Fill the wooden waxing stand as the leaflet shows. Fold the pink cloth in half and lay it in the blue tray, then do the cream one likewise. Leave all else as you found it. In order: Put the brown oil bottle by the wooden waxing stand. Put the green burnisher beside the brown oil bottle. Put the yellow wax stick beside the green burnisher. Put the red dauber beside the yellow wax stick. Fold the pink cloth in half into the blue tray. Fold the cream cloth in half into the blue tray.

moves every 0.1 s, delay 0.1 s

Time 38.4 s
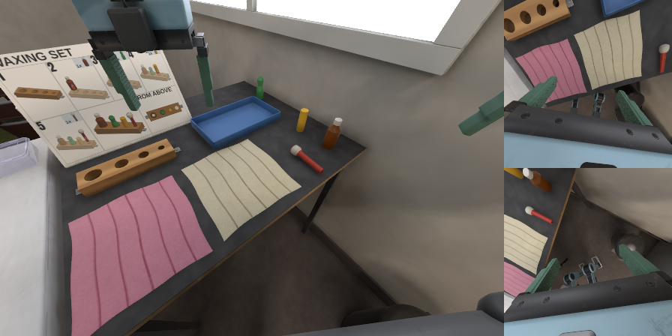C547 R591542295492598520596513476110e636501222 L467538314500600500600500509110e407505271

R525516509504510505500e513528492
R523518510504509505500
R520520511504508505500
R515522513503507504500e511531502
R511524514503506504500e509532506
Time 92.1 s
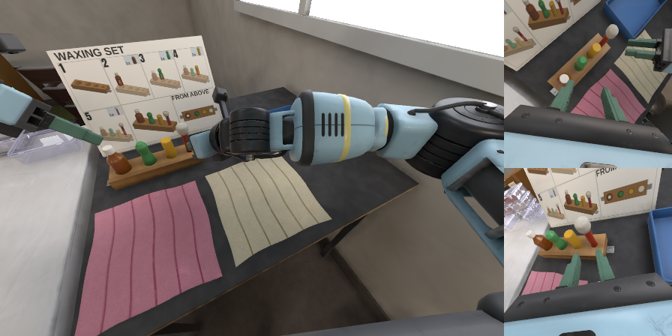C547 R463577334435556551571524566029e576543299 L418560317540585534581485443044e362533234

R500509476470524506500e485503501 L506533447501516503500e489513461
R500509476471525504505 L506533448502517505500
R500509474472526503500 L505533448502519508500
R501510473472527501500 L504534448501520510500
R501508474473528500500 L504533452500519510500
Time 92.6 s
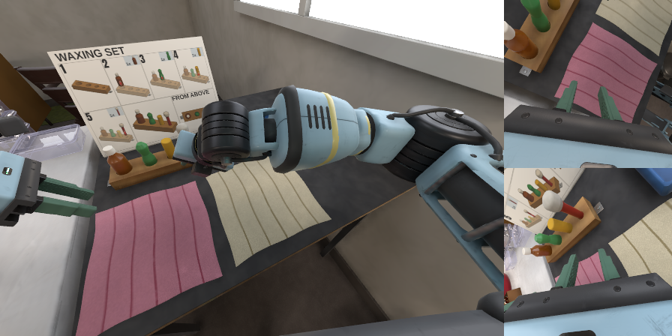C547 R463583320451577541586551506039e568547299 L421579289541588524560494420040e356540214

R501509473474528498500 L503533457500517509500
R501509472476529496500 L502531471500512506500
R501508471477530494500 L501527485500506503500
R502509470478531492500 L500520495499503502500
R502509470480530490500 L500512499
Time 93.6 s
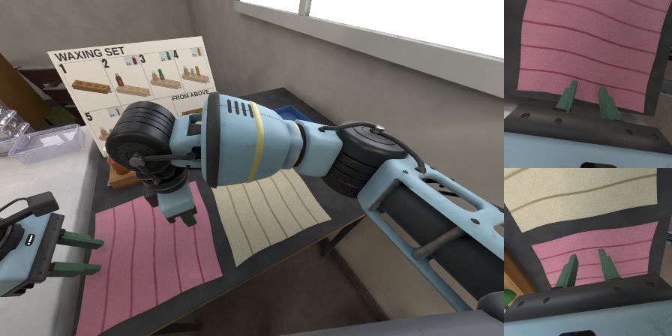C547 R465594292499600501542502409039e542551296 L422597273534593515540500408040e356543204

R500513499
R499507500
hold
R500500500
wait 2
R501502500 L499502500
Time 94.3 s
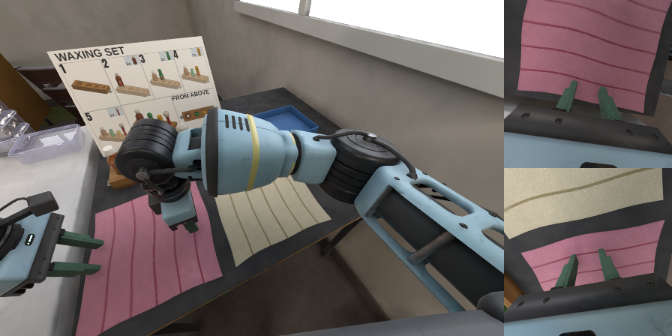C547 R465599292500600500541500409039e541554295 L422597273534593515540500408040e356543204

R503505499 L497504499
R503508499 L496505498
R502508499 L497506499
R501507500 L499505500
R501505500 L501503500
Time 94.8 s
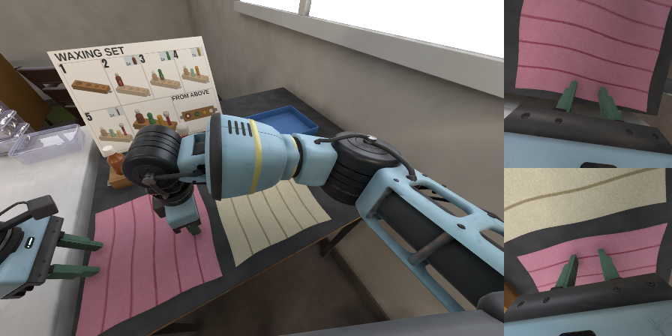C547 R466602291500600500541500409039e542556295 L421599272534593515540500408040e356543203

R501504500 L501502500
L501503501
hold
R501503501 L501502500
L501503500
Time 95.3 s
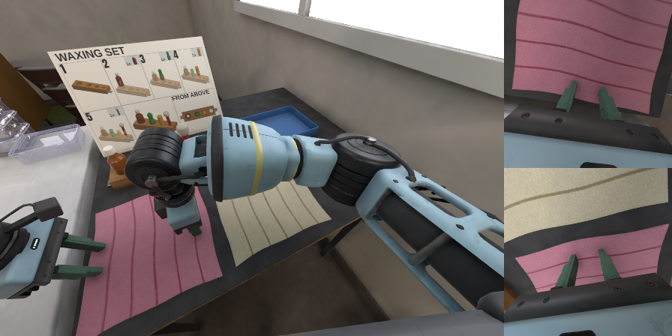C547 R466602291500600500541500409039e543556295 L421601272534593515540500408040e356544203

hold
R500503500500500500493 L501502500500500500490
L500502500500500500490
R500503501500500500490 L500502501500500500490
hold
R500503501500500501490 L500503500499500500492
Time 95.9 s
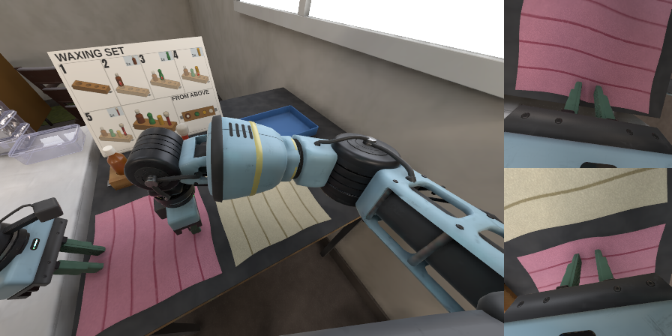C547 R466602291499600500541500409026e542556295 L421601272533593515540501408022e355544203

L500503500499500501500
R500504501500501501492 L500502500499500501493
R500503501
L500503500500500500495
R500503502500500501495 L500503500500500501500
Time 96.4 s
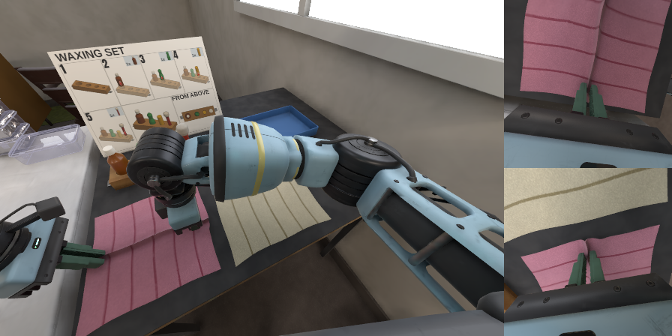C547 R466602291498600500540501408009e543557296 L421601273533593515540500408007e355544204

hold
L499503500499500501500
R500503501500500500500
hold
hold
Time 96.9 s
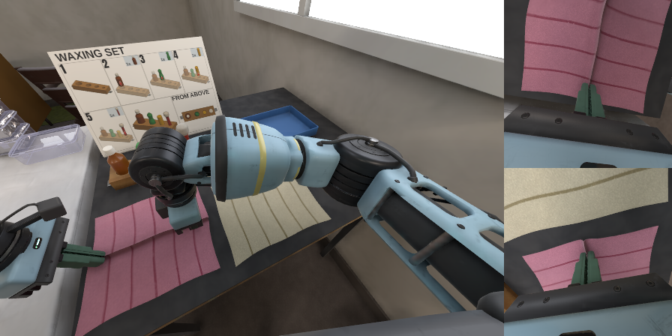C547 R466602291497600499540500408002e544557296 L421601273532594515540501408002e355544205

R499497501 L499497500
R499490501 L500489500
R499476500500500499500 L500475501500500499500
R500464500e497473503 L501464501500501498500
R502458501500501499500e499461503 L503459502
R506458503e503456502 L507459504
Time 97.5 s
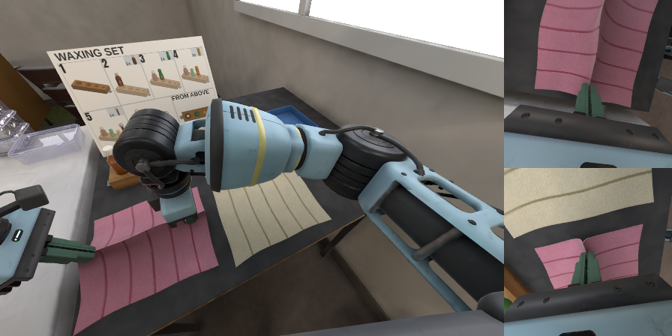C547 R466593291498600499540500409002e542550296 L421591272533593514540500408002e356542204

R512459506500501499500e508460501 L513460507500500499500
R518462509e516463501 L518462509
R524464513500500499500e521469501 L524465513
R529467516 L529468516
R532472520501500500500 L533473520501501500500
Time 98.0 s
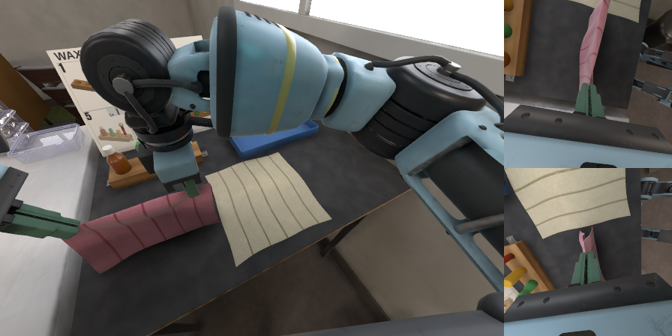C547 R473571295500600500539500408002e549529297 L429569276534593515539500408002e357538217

R534478524502500500500e534476498 L535479524502500500500e517484547
R536485528503500500500 L537486529503500501500e520485548
R538491532504500500500 L538491532503500501500e524485547
R539497535504500501500 L539496535504499501500
R539498537505500501500 L539498536505499502500
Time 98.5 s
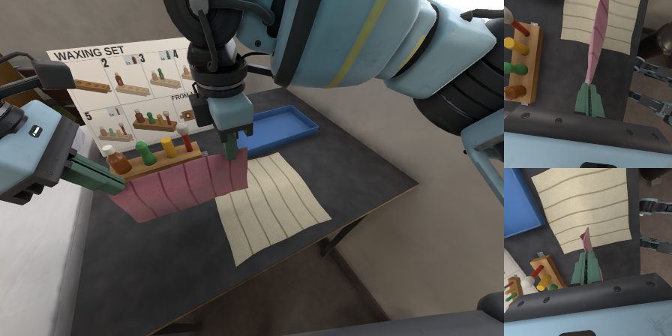C547 R492561309500600504539504408002e567521297 L448559290533593517539503408002e367530243

R539498537505499501500 L539499536505500502500
R539498537505499501500 L539499536505500502500
R540499537505500501500 L540500537505499502500e537490534
R540499537505500501500 L540499537506499502500
R539498537505500501500 L539498537506499501500
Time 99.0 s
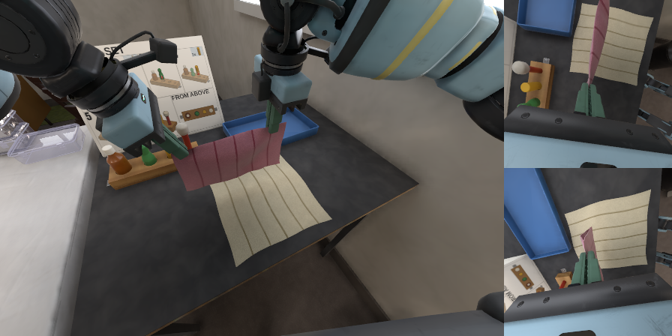C547 R513560329497599513540513409002e584524295 L470558309529593525540512409002e385525265

R538498537506500501500 L538499537506500501500
R535499539507500501500 L534500538506500502500
R530500540507500501500 L530500540507499503500
R522500542509500502500 L522501542509499504500e533496513
R515500544511500502500 L515501544510499504500e530495510
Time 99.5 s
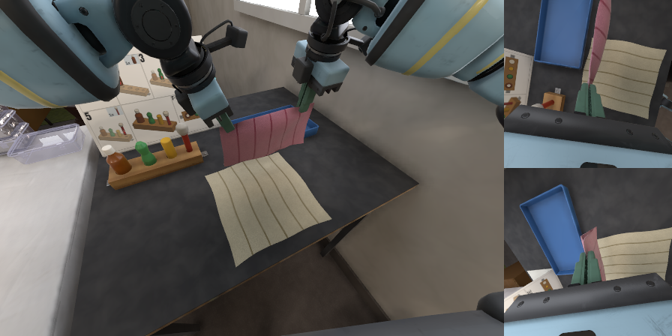C547 R532559349495597523540523411002e594526292 L489558330525591534540523411002e407523278

R507501547513501502500 L507501546512499505500
R499502549514501503500 L500502548514499506500
R494503551515501504500 L494504550515499506500
R491501552516501504500 L492503550515499507500e516503504
R490501552517501504500 L491502550515499507500e518504505
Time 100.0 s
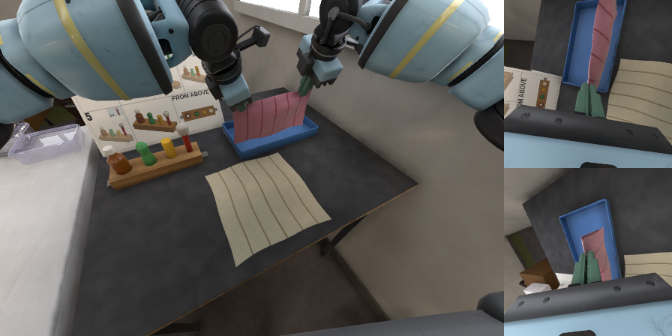C547 R535560375491589544537545418002e590530294 L493559354516583553538545419002e421524283

R490501551517500504500 L491501550515499507500e519507505
R490501549517500504500 L490502549515499507500
R490502545515501504500 L491503545514499507500
R492499534512501503500 L493501534511499505500
R494499521508500502500 L495500521507500503500
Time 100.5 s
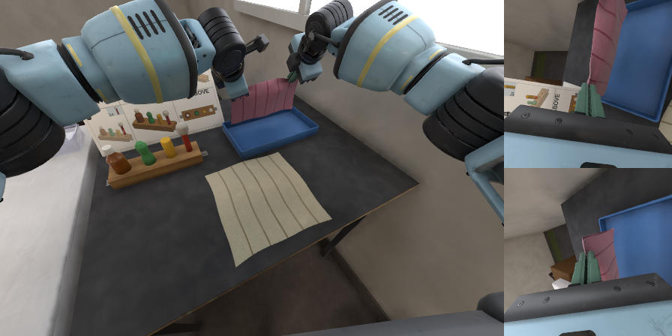C547 R531561401486572567532568434002e576534298 L489560380505568573532568434002e432527285

R496499510504500501500 L496500510
hold
hold
hold
hold
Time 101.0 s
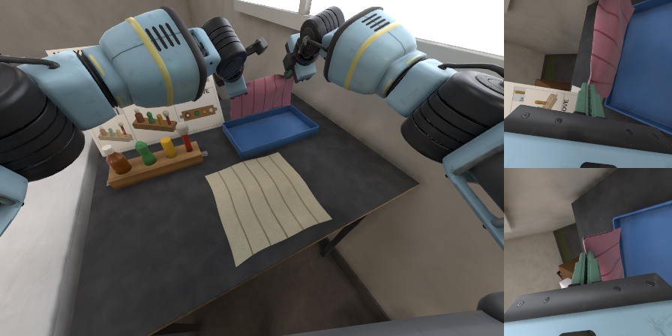C547 R530560407485567572531573439002e571535299 L488560385503564577531573438002e435529286

hold
hold
R500505500501500500500 L501506500501500500500
R501512500 L501512499e499502501
R502521498499501500500 L502521498500500500500
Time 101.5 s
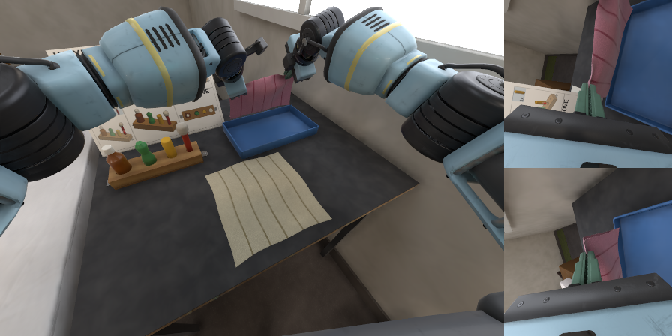C547 R529561407485567573531573439002e572536299 L488561385503564577531573439002e435529286

R503525494498501499500 L503525495498500499500
R505527489495500498500 L506528489495500498500
R509525484493500497500 L509524483493500497500
R510524481492500496500 L510523480492500496500
R510523480491500495500 L510524480491500495500
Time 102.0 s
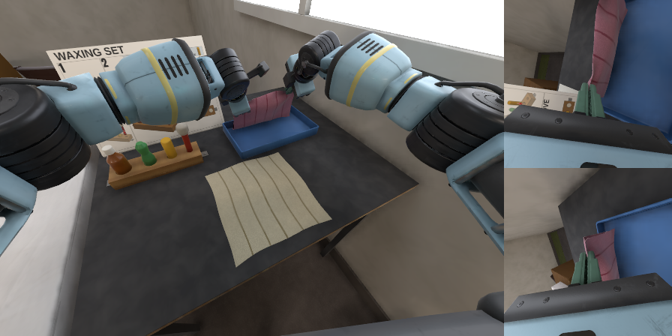C547 R532574403487572568532568434002e577541298 L491573381505568573533568435002e433534286

R509523480491500495500 L510524481491500495500e498507501
R509524480491500496500 L510524481491500496500e498507500
R510524480491500496500 L510523480491500496500e499508501
R510523481491500496500 L510523480491500496500
R509522482491500496500 L509522481491500496500
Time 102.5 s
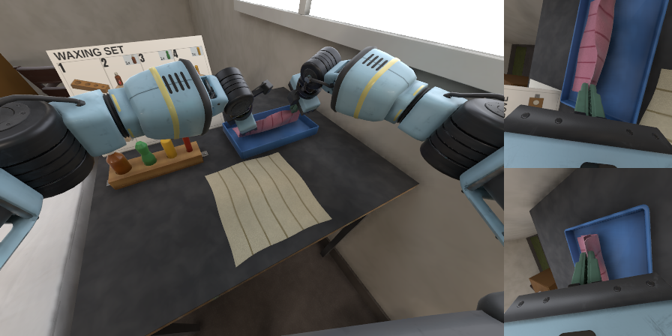C547 R537586392494582556537554425002e584543297 L496586370511578562538554425002e432538286

R509521482492500496500 L509521482492500496500
R507517484495499498500 L508516485495500497500
R507513487497500499500 L506513487
R505508491 L504508491499500500500
R502505494 L503506494
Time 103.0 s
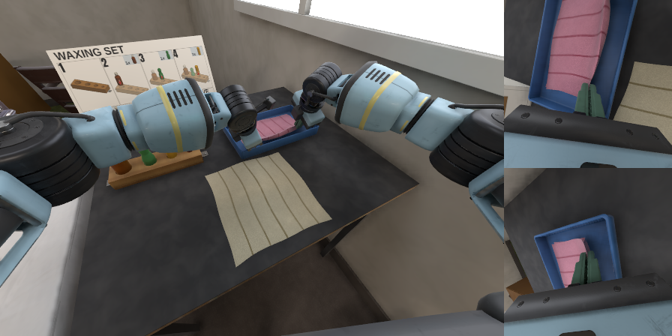C547 R542596383498588547540543419002e589546296 L500596362515584553541543420002e431543286

R501502497 L502503496
hold
hold
R500500500
R500500500500500500511 L500500501500500499511
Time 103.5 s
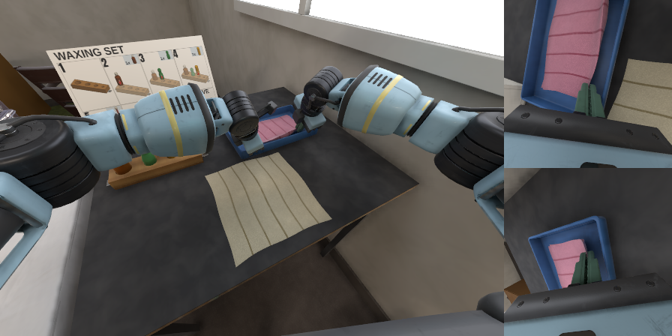C547 R543597381498589546540543419002e591547295 L501597360515584552540543419002e430544286

hold
L500500500500500500500
hold
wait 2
R500496500 L501496499
R500491499 L500491499
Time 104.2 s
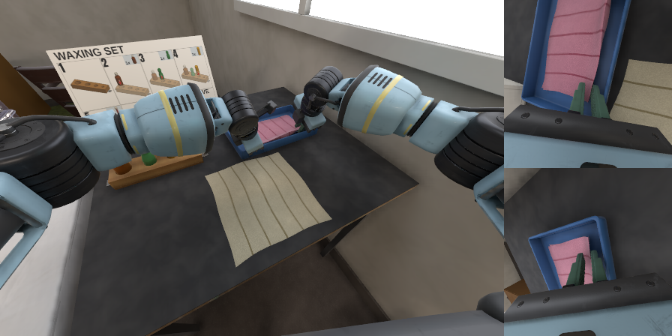C547 R543598381498589546540543419013e591547295 L501597360516584552541543419012e430544286

R500482498 L500482498
R500475496 L498476496e495484499
R498475489498500500500 L496475489498500499500e490481498
R496480480495500500507 L494480480496500498507e484486497
R491490465491500500500 L491489466493501497500e474493495
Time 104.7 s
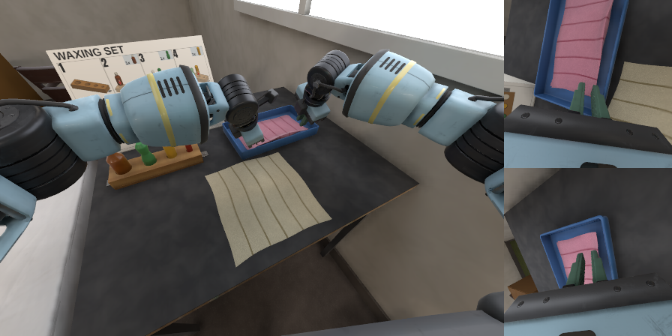C547 R542588379498589545540542419013e592542295 L501588357516584551541542419013e428538286

R488497451488500499511 L488497453490502496507e467498493
R486503441486500499500 L485502443488502495500e462500490
R485505437485500499507 L484505439487501494506e459503487
R485507435484500500500 L484506437486501494500e462505486
R484507435484500500506 L484507437486502494507e465507485
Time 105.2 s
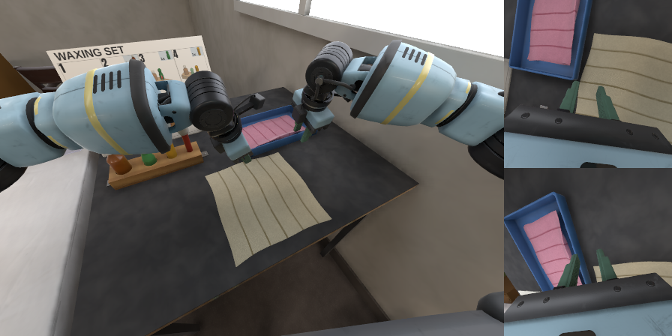C547 R536586353499597526540524412034e598540292 L494586332524590536542524412033e410536281

R485508439484500499500 L485507440487502494500e467509484
R487510445486500499500 L487510447488502495500e471512485
R491516462490500500500 L491516464492501497500e483512490
R495521479494500500500 L495521480495501498500e491512494
R498520492 L499519492
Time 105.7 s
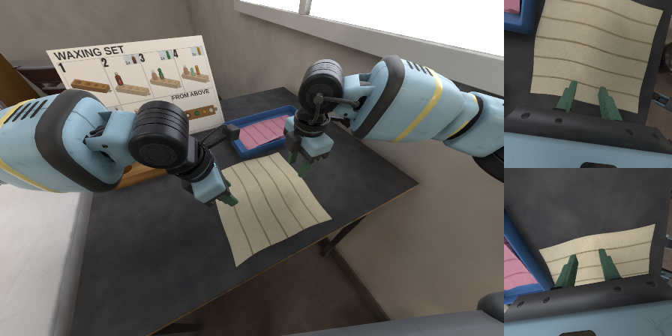C547 R530591324500600503541502409040e600542292 L487591304533593517540502409040e394541274

R499514498 L500513498
R500507500 L500506500
L500502500
hold
hold
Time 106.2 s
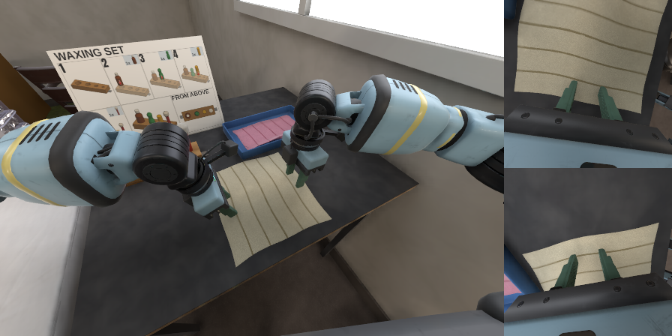C547 R529597322500600500541500409040e600546291 L486597302534593515540500408040e393544273

hold
R500502500 L498502500
R500507499 L495504501
R500511499 L493506501
R500512499 L495506501
R500510500 L498506501
R500506500
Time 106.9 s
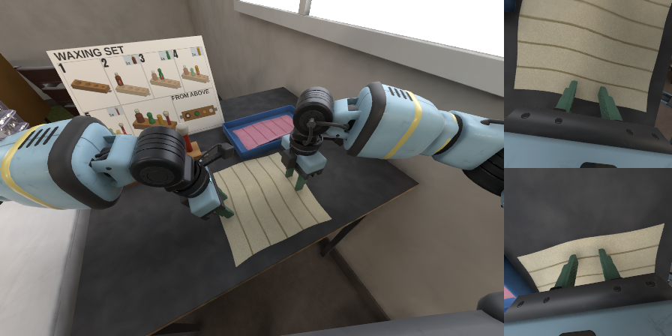C547 R529601321500600500541500409040e600547291 L484599302534593515540500408040e392546272

R500505500 L500501500
R500504500 L500501500
L501502501
R500503500 L501503501
L501503501
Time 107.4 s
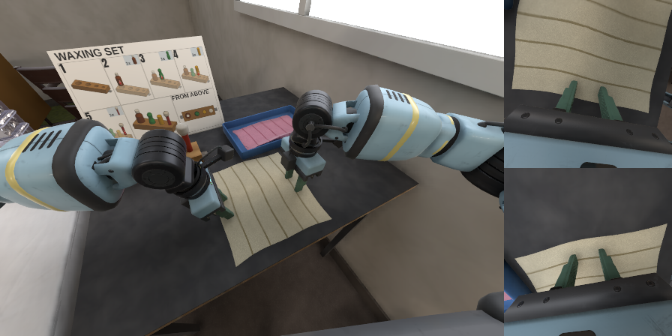C547 R529602322500600500541500409040e600548291 L484600303534593515540500408040e392547272

hold
R500503500499500500491 L501503501500500500490
L501503501500500500490
R500503500499500501490 L500503500499500501490
hold
R500503499500500500490 L500503500499500501490
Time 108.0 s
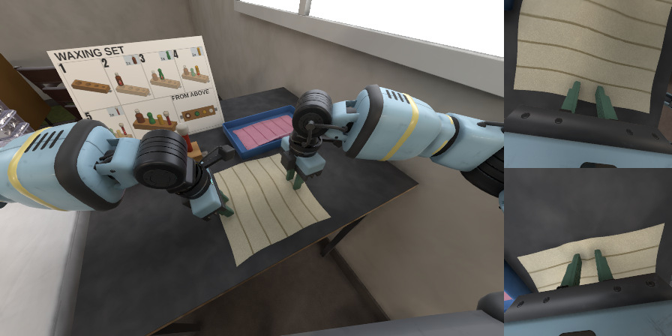C547 R529602322500600500541500409026e600548291 L485600303534593515540500408024e392546272

R500504500500500500500 L500503500499500500490
R500503500499500501492 L500503499499500500494
hold
R500503500499500501495 L500503500499500501493
L500503500
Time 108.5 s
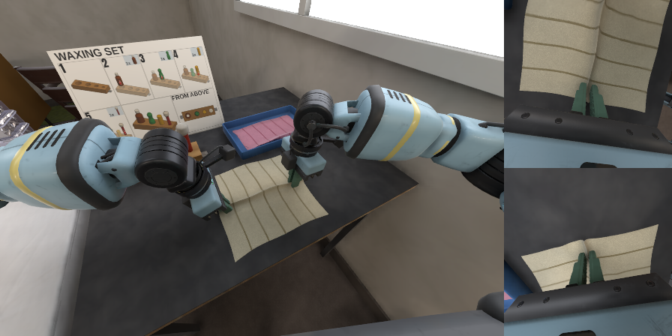C547 R529602321499600499541500409007e600548291 L485600303534593514540500408008e392546273

R500504500 L500503500500500501495
L500503500500500501500
hold
hold
R500497500 L500497500
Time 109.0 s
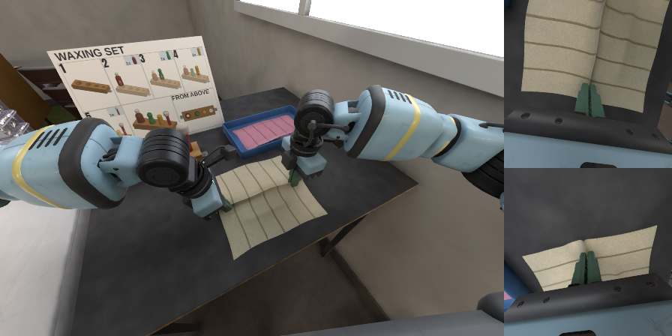C547 R529602322498600499541500409002e600548291 L485600303532594514540500408002e393546273

R500490500 L500490500
R499476500500501500500 L500476501
R499463500 L501464500500500499500
R500457500501501499500 L501457501
R501456500 L502456502e501477500
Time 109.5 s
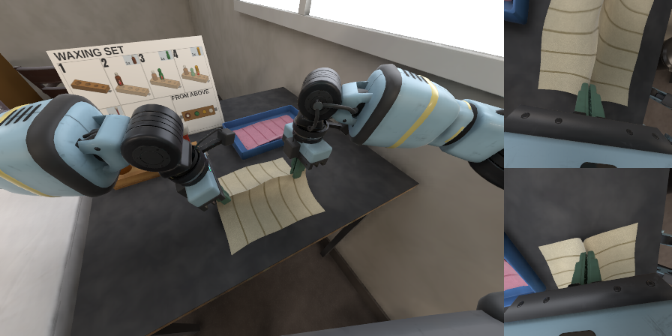C547 R529590321498600499540500408002e600544291 L485589303533593514540500408002e393542273

R503454501 L504455503500501499500e506473501
R505453503500500499500 L507454504
R509457507502500499500e501469496 L510457507501500500500
R513462512504500500500 L513463511504499502500
R518471520508500502500e513482490 L518473518508499504500
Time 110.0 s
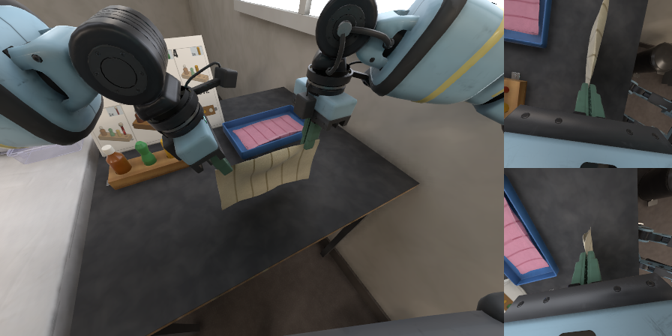C547 R532566323500600502539502408002e599530291 L488564305533593515539501408002e397528274

R521481527512500503500e516492490 L522481526511499505500
R520490535515500503500e516498491 L521491534514499506500
R515496540516499503500e510502495 L517496538515499506500
R506497545515500503500 L508498543514499506500
R499500548514500503500 L499500547513499505500
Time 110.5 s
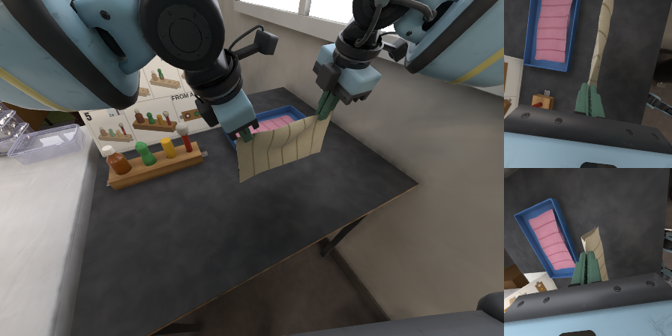C547 R541559341494597525539525412002e606526287 L498557321524590536539525411002e411520279

R493500550513500503500 L493501549512499505500e511498503
R490502551513501503500 L491502550512499505500
R490501551513501503500 L491501550512499505500
R490501551513501503500 L490503550512499505500
R490501551513501503500 L490502550512500506500
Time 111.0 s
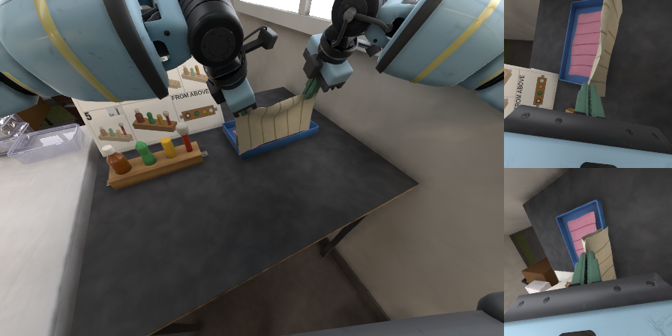C547 R537559368490588546536546419002e598529291 L495558347514583554538546420002e418521281

R489501551513500503500 L490502550512500506500e516505505
R489501551513500503500 L491501550512499505500e517504504
R490501551513501503500 L491501550512499505500e519506504
R490500549513501503500 L490501547511499505500
R490501545511501502500 L491502543510500505500
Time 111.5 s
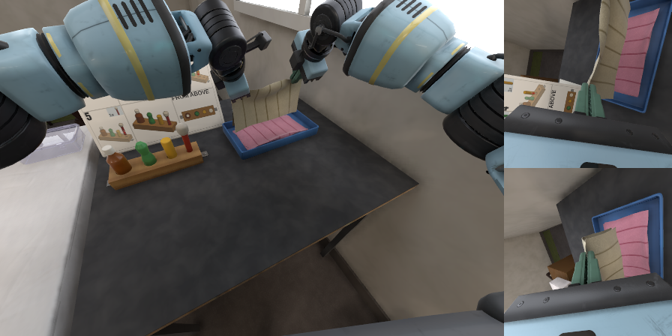C547 R532559395486575564532565431002e584532296 L490558374506571570533565431002e428523284

R492499534509501502500 L493500533508500504500
R495500521506500501500 L496501521506500502500
R498500510504500501500 L498500510
hold
R499501500500500500500
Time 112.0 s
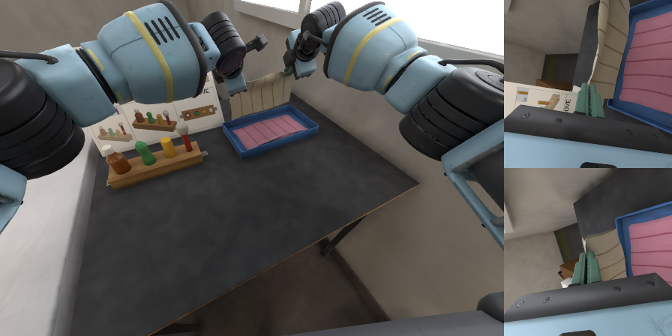C547 R529558408485567573530573439002e570534299 L488558386503564577530573438002e436528285

hold
hold
hold
hold
R499500500
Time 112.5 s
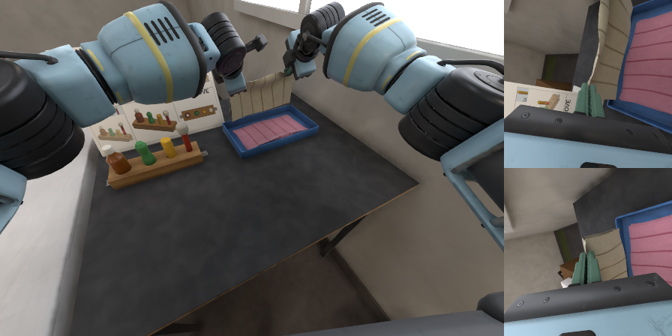C547 R529559408485567572530573439002e569534299 L488558386503564577530573438002e436528285

hold
hold
hold
hold
hold
